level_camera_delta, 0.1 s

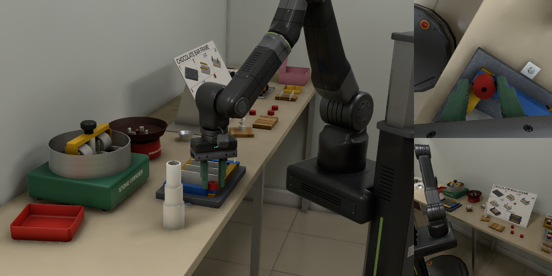R 24 583 1349, 0 100 0, -95 0 -32, 34. Base. Camera 639, 0 32 95, 100 -1 0

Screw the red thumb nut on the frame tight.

R499501500501444501500
